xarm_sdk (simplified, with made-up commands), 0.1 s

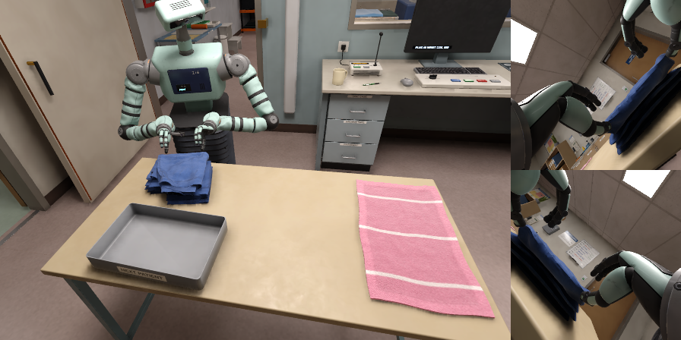R 495 -83 76, 88 7 -48, 46 15 87, 32, tips 13 17 104, 18 61 105, 3 62 105. L 495 57 77, 88 -7 -47, -46 16 -87, 32, tips 13 -17 105, 18 -62 105, 3 -61 105. Base. Camera 1455 242 653, -80 3 -60, 7 100 -5
right.set_servo_cartesian([494.9, -83.3, 76.2, 118.6, 5.6, 97.4])
right.set_gripper_position(341)
right.move_thumb(12.8, 16.7, 104.3)
right.move_index(17.5, 61.4, 105.5)
right.move_middle(3.3, 61.8, 105.0)
left.set_servo_cartesian([495.3, 56.6, 76.9, -118.5, 6.3, -98.1])
left.set_gripper_position(342)
left.move_thumb(12.6, -16.7, 104.5)
left.move_index(17.7, -62.0, 105.0)
left.move_middle(3.4, -61.5, 105.0)
base.move(0.0, 0.0, 0.0)

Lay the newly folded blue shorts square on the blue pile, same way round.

right.set_servo_cartesian([494.5, -83.8, 78.6, 119.1, 5.3, 97.5])
right.set_gripper_position(404)
right.move_thumb(12.8, 11.7, 104.3)
right.move_index(17.6, 66.4, 105.5)
right.move_middle(3.3, 66.8, 105.0)
left.set_servo_cartesian([495.3, 57.0, 79.3, -119.0, 6.4, -98.2])
left.set_gripper_position(404)
left.move_thumb(12.6, -11.7, 104.5)
left.move_index(17.7, -67.0, 105.0)
left.move_middle(3.4, -66.5, 105.0)
